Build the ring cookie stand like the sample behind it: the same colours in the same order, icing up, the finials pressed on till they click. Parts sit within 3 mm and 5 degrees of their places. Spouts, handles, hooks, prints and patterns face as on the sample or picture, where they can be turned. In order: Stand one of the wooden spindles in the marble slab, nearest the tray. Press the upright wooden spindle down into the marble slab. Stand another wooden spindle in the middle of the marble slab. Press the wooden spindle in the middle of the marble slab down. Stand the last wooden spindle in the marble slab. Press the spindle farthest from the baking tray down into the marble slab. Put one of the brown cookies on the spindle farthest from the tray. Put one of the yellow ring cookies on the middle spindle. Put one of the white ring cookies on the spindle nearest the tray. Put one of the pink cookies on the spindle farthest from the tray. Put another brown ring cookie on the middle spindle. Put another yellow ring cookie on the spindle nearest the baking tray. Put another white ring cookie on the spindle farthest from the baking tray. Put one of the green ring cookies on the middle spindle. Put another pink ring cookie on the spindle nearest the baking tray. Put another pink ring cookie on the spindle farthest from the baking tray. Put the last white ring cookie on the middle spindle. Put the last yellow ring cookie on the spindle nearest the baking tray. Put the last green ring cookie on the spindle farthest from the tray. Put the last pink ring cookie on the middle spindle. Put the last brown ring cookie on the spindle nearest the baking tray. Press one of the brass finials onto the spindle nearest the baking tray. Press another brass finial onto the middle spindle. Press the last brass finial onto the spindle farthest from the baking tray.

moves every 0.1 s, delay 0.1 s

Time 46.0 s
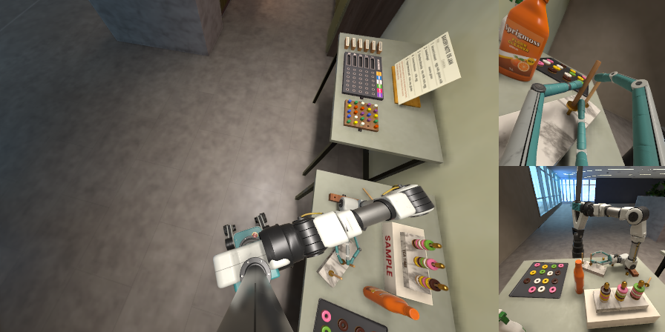C569 R620733215478495403403501522038t500495699i529517700m467517699e638647275

R500457499m505499501e495461497
R500467499
hold
R500491499500500500500
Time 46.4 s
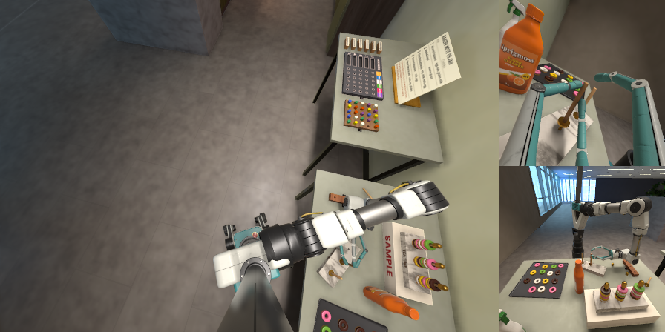C569 R620722215478495403403502522037t500494699i529517700m469518700e637635275

hold
hold
hold
R499493499
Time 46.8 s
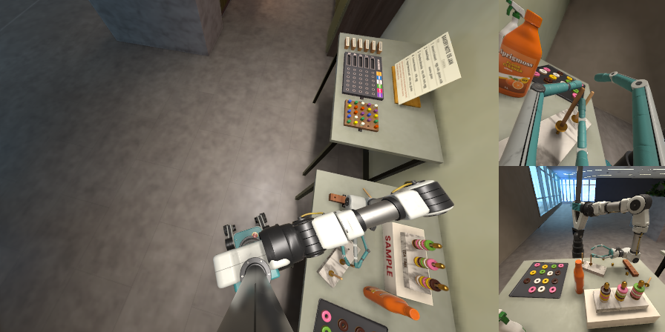C568 R621719215478495403403501522037t500494699i529517700m471517700e637633274

R497489498
R489489496
R481495494
R482501494
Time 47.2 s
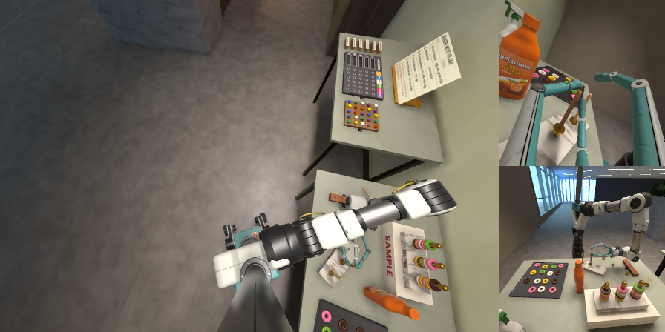C568 R619717215478495403403502522036t500494699i529517700m471517700e636631274

R488506496
R494509498
R497512499
R498513500
